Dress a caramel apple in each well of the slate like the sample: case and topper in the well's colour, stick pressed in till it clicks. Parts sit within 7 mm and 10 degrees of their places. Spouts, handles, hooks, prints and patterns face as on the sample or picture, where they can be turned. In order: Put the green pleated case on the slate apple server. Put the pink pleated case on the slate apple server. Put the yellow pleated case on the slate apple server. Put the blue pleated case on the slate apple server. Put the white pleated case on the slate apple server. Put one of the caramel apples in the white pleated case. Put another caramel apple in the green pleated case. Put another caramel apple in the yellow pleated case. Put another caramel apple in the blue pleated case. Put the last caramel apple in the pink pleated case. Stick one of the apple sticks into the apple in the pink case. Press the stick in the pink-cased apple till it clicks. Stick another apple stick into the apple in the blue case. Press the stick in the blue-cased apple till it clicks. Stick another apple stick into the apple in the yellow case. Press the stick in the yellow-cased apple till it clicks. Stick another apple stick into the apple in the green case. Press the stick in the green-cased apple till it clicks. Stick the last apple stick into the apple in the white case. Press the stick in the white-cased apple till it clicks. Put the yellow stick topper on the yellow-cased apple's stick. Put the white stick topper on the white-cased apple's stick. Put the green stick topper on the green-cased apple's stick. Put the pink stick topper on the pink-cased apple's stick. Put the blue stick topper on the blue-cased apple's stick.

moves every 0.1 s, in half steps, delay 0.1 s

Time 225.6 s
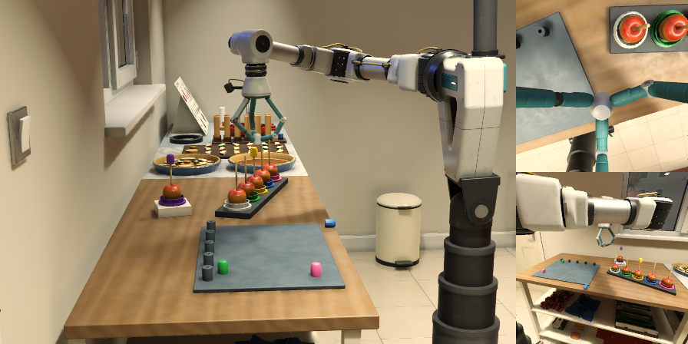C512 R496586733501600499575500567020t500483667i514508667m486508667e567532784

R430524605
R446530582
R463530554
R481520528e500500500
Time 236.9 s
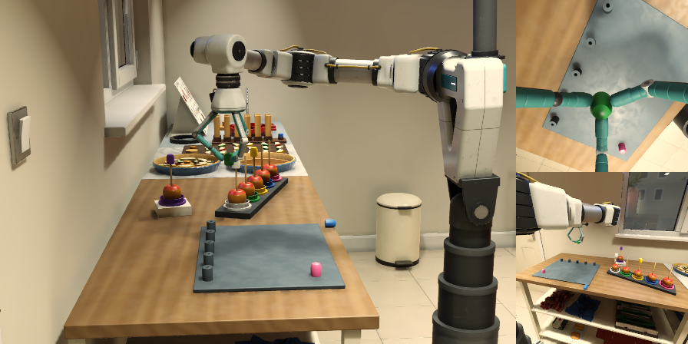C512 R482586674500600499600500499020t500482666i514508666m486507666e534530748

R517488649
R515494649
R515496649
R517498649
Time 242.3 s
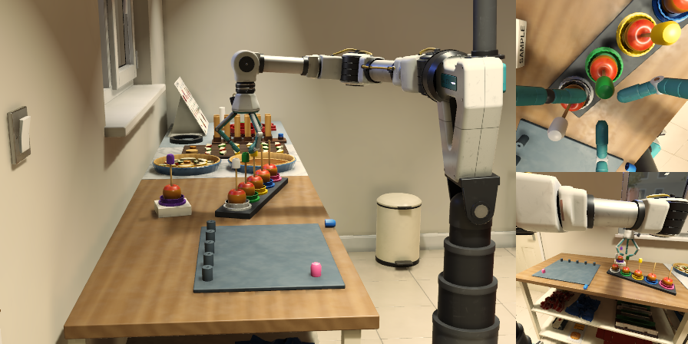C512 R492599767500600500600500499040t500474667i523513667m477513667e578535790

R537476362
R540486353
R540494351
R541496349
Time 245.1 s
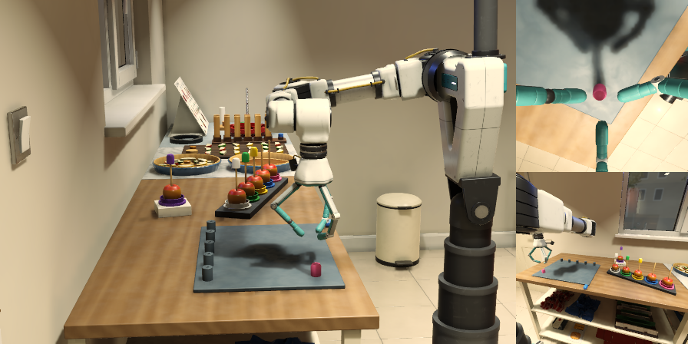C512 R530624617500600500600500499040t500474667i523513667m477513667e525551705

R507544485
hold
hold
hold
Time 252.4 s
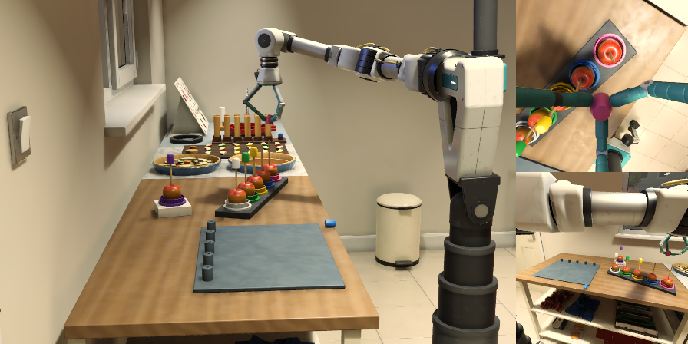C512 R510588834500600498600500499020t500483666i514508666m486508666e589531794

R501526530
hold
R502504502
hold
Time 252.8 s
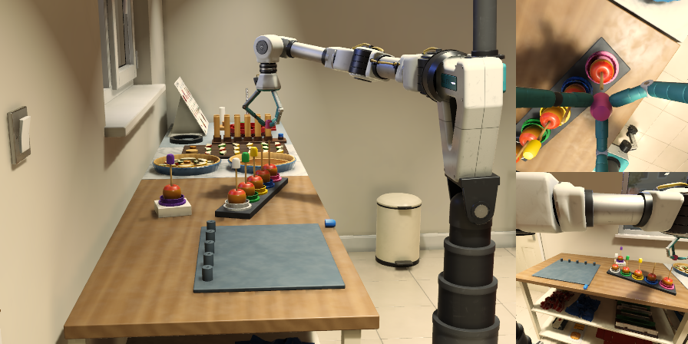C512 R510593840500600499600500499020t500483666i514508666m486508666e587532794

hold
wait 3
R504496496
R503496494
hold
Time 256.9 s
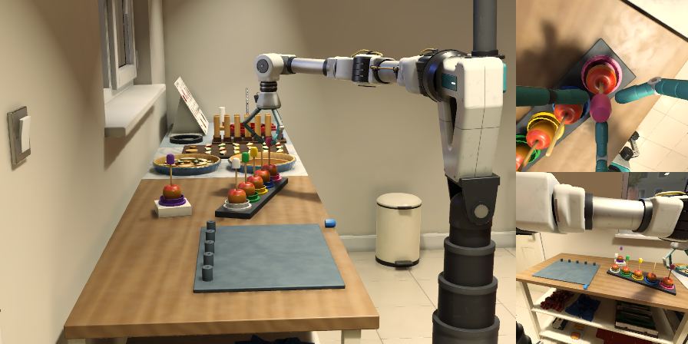C512 R510607840500600500600500499035t500476667i520512667m479512667e589536794

R509440471
R514432456
R517434450
R515444452
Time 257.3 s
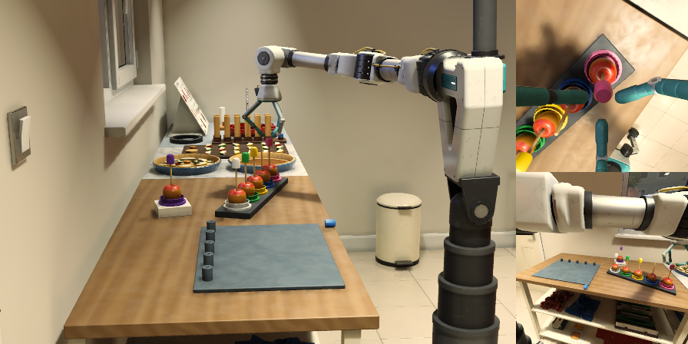C512 R511599836500600500600500499035t500476667i520512667m479512667e593534796

R512458463
R508474475
hold
hold
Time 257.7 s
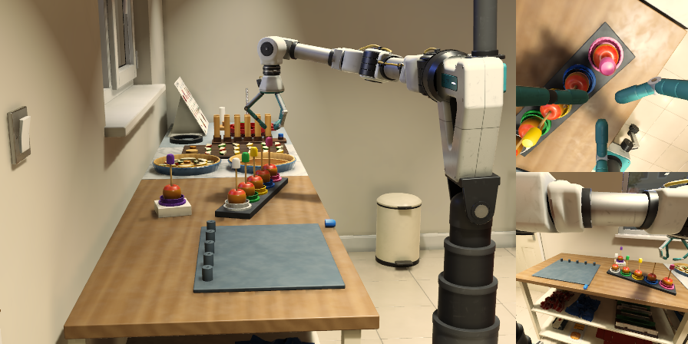C512 R512593831500600500600500499035t500476667i520512667m479512667e595533796

hold
R504496496
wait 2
Rt500499501i501501501m499501501
Rt500490510i508505510m493505510
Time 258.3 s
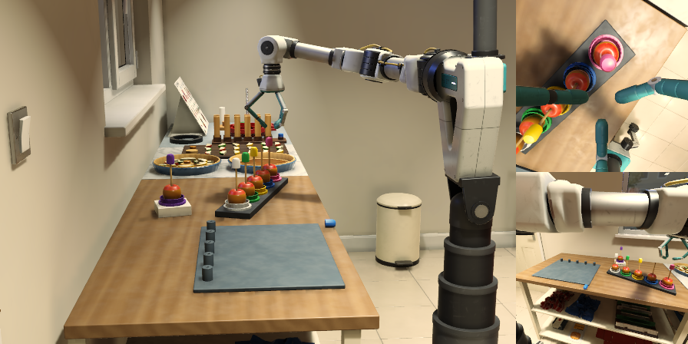C512 R513593830500600500600500499035t500476668i521512667m479512667e596533797

Rt500468526i526515526m474515526
Rt500446528i547527529m453527529
Rt500449518i549528518m450528518
Rt500472506m470518505
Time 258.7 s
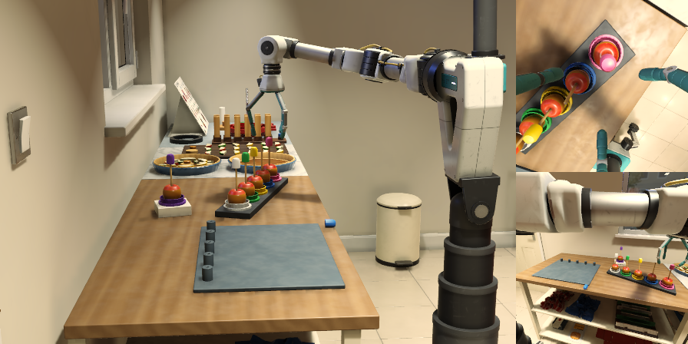C512 R513593830500600500600500499152t500418700i571541700m429541700e596533797

Rt500486500i512507500m488507500
Rt500493499
hold
R504494496t500502500i498499500m502499500
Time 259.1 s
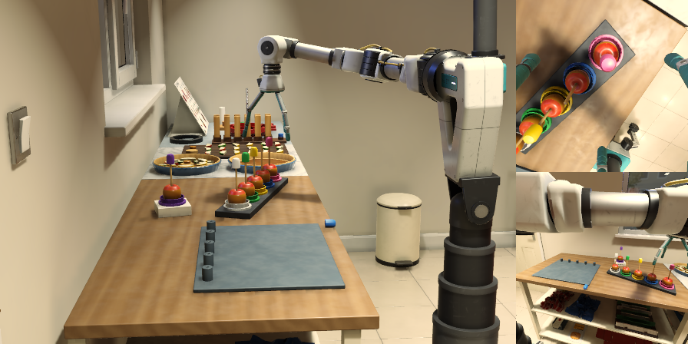C512 R513593830500600500600500499175t500404700i583548700m417548700e596533797

R507488485500496500500t500509500i493496500m507496500
R511480469500492500500t500511500i490494500m510494500
R522478434500484500500t500510499i491495499m509495499
R532480400500478500500t500511499i491495499m508495499
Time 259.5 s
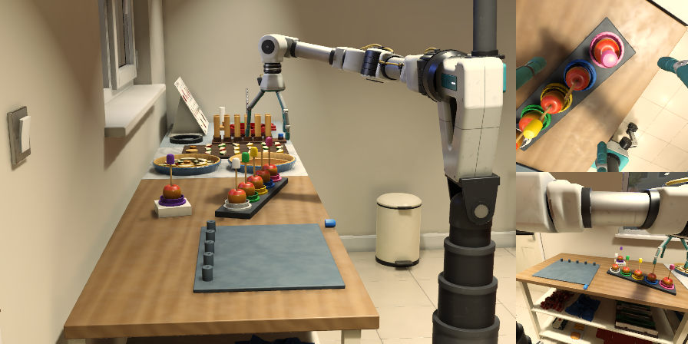C512 R514591827500600500600500503154t500416700i572542700m428542700e598532797

R542486373500472500500t500511500i490494500m509495500
R546490359500470500500t500513500i489494500m510494500
R548494353498468500500t500513500i489494500m510494500
R547496349498468498500t500512500i490494500m510494500
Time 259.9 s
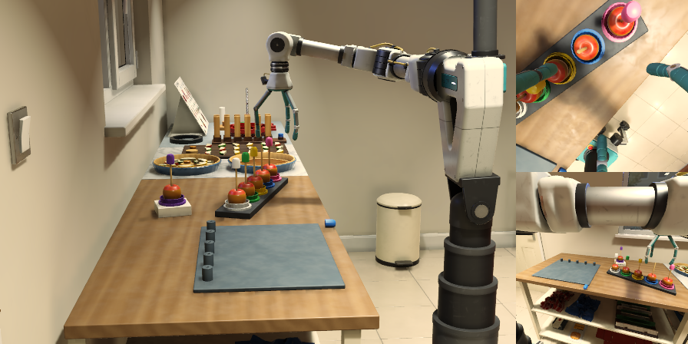C512 R520589807499600501598500518123t500434699i558534699m440535700e608532799

R549498348498466498500t500512500i489494500m510494500
R549498348498466498500t500512500i489494500m510494500
R549498348498466498500t500512500i489494500m510494500
R549498348498468498500t500512500i490494500m510494500
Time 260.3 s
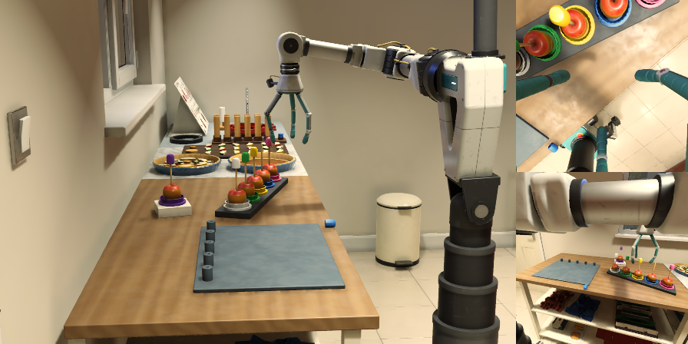C512 R527589784500600501593500536091t500450699i544526699m453527700e614531799

R549500348498468500500t500512500i490494500m510494500
R547502349498466500500t500512500i490494500m510494500
R548512351498466500500t500512500i490494500m511494500
R548522353498466498500t500505500i490494500m511494500
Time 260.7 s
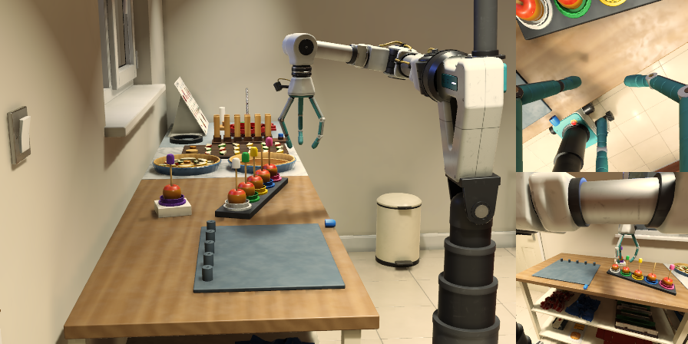C512 R534590761499600501586500552059t500466699i531518699m467519700e613531799

R548536357498468498500t500505500i496497500m505498500
R546546359498468498500i497498500m505497500
R545560365498468500500t500504499i496498499m504497499
R543570367498466500500t500505499i493496499m507496499e439516492
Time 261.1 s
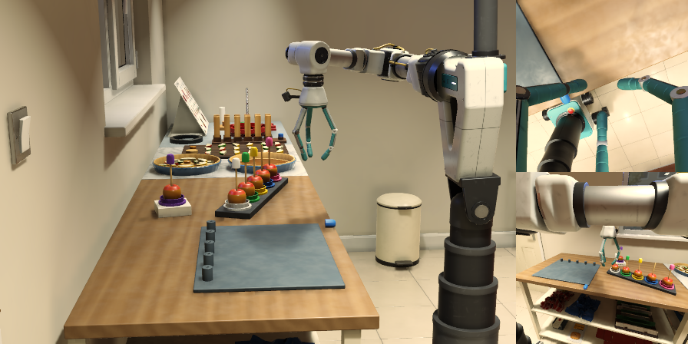C512 R541597739500600501575500566045t500472699i525514699m475514699e605533798

R542578373498466500500t500500501i500500501m501500500e430518485
R540584377498468498500t500498501i502501501e420522480
R534594394498468500500
R528602415498470500500
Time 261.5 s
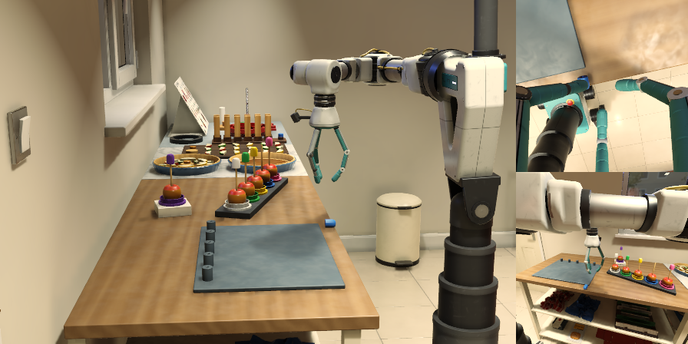C512 R547610720500600500562500578043t500472700i524514700m476514699e592537795

R521592444498476500500
R515574468500482500500
R509546485
hold
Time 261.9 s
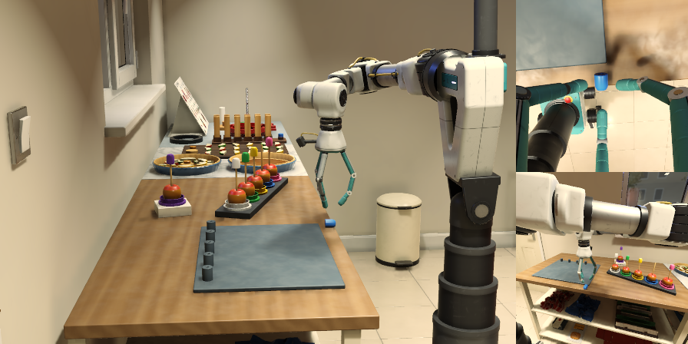C512 R549623713500600500553500585044t500471700i524514700m476514699e585542793

hold
hold
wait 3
R500498500
R500500500
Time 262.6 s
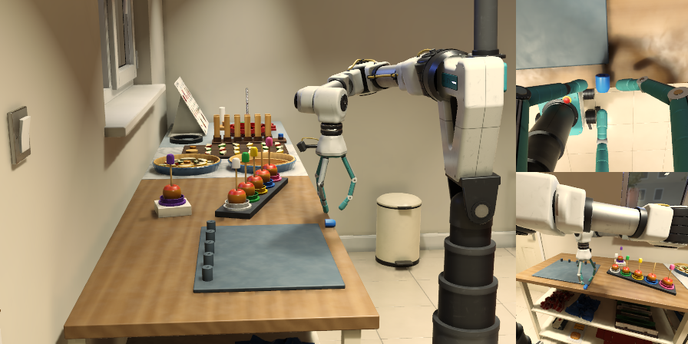C512 R550624713500600500553500585044t500471700i524514700m476514699e585542793

hold
hold
hold
R502514498
R504530498t500503500i498499500m502499500
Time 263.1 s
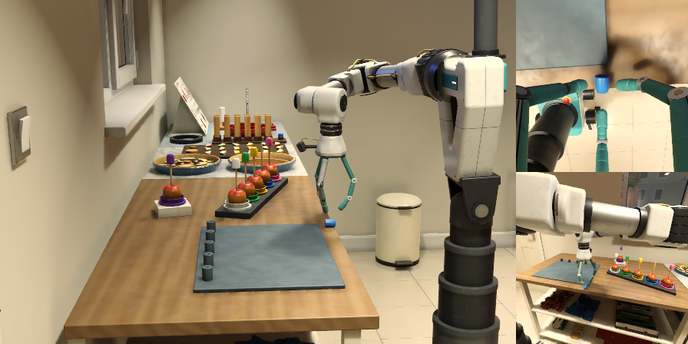C512 R549625713500600500553500585044t500471700i524514700m476514699e586542793

R504546498t500505499i494497499m505497499
R504552498t500502500i499499500m501499500
R502548498
R504540498
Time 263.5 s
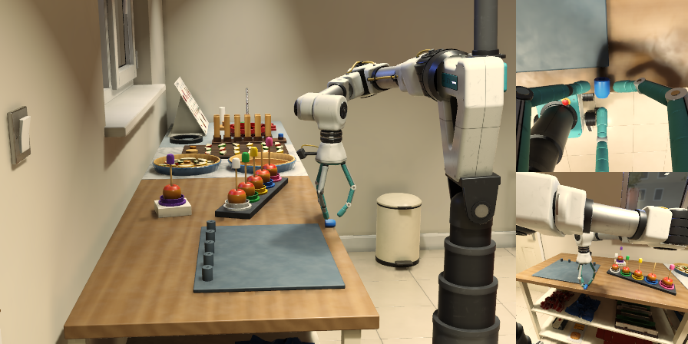C512 R550632713500600500553500585037t500475699i521512699m479513699e585545792

R502524498
hold
hold
Rt500503500i497499500m502499500
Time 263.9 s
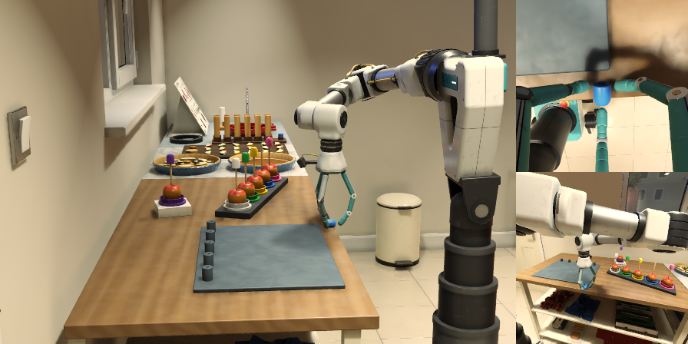C512 R550636713500600500553500585039t500474700i522513700m478513699e585546792

Rt500505500i495498500m504498500
Rt500505500i495498500m504498500
Rt500505500i495497500m504498500
Rt500505500i496497500m504498500
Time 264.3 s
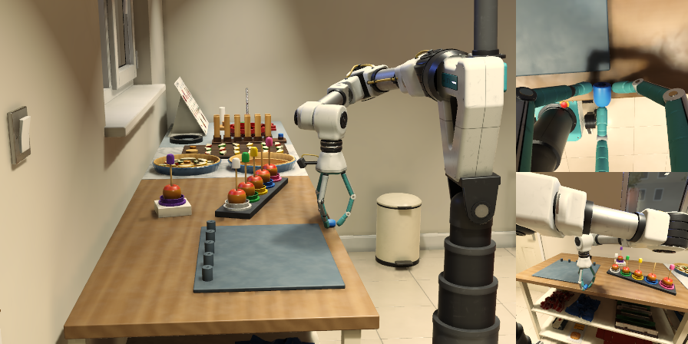C512 R550636713500600500553500585029t500480700i518511700m482511699e585546792

Rt500501500i500499500m504498500
Rt500503499i496497498m502498499
Rt500506498i492495497m505496498
Rm504497498
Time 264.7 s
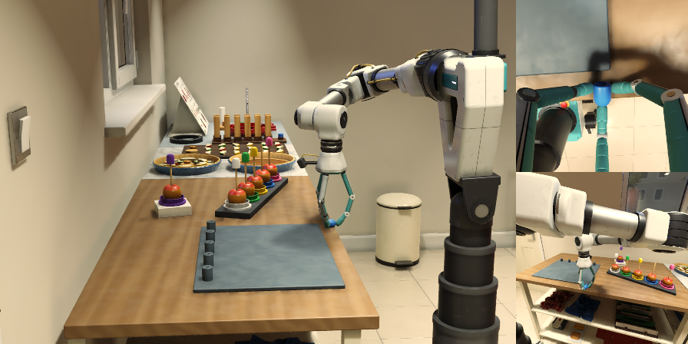C512 R550636713500600500553500585025t500481700i516510699m484509699e585546792

hold
Ri494495498m505498499
hold
hold
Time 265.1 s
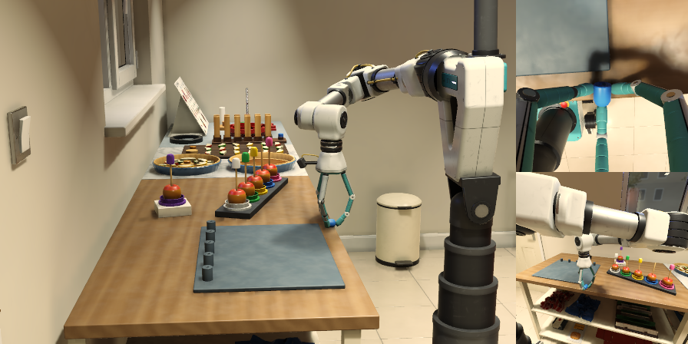C512 R550636713500600500553500585024t500482699i516510699m484509699e585546792

R502482498500504500500
R502466500500508500500
R500446500500520500500
R500436502500532500500
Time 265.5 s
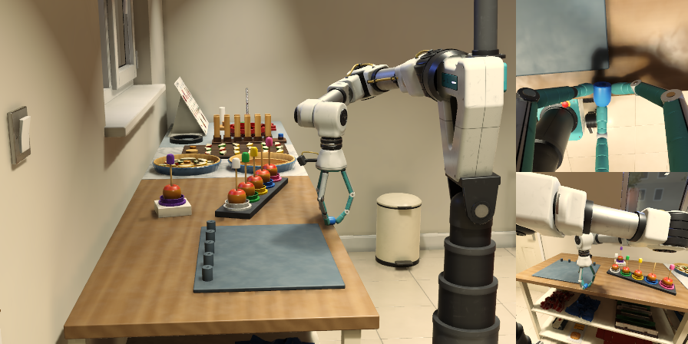C512 R549632713500600500556500583024t500482699i516510699m484509699e586545793

R498428504500542500500
R497424508500548500500
R497422512500550500500
R494422517500552500500
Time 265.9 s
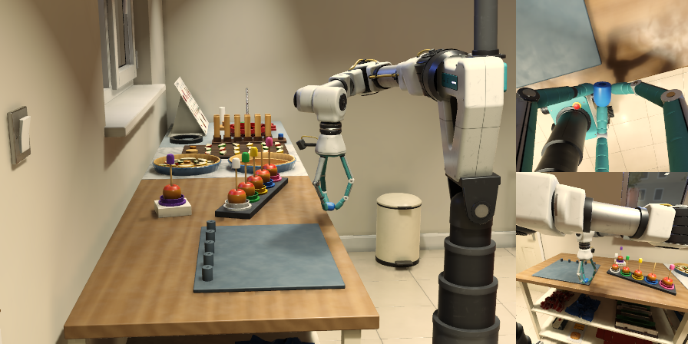C512 R549621715500600500574500567024t500482699i516510699m484509699e588541794

R492424523500554500500i494494498m505499498
R491426529500554500500
R487428531500552500500
R486430538500552500500
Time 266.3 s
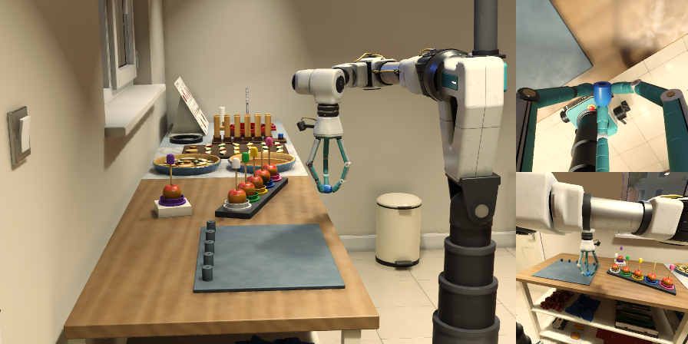C512 R547610719500600500590500544024t500482699i517510700m485510699e592538795

R484434540500552500500
R482438544500554500500m503498499
R481442548500552500500
R481444550500552502500
